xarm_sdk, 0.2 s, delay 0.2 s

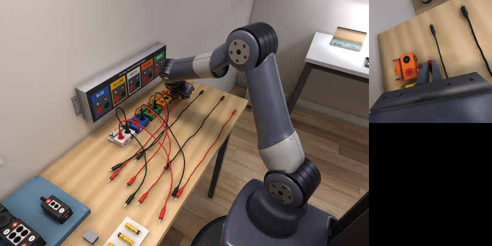R 550 -266 39, 4 -59 -81, -100 1 -5, 10. Base. Camera 146 486 625, 35 -67 -66, -86 -51 7
arm.set_servo_cartesian([550.2, -266.4, 38.9, -176.2, -35.8, -92.8])
arm.set_gripper_position(80)
base.move(0.0, 0.0, 0.0)

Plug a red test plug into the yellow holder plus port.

arm.set_servo_cartesian([558.8, -256.4, 57.4, -173.1, -19.0, -99.5])
arm.set_gripper_position(2)
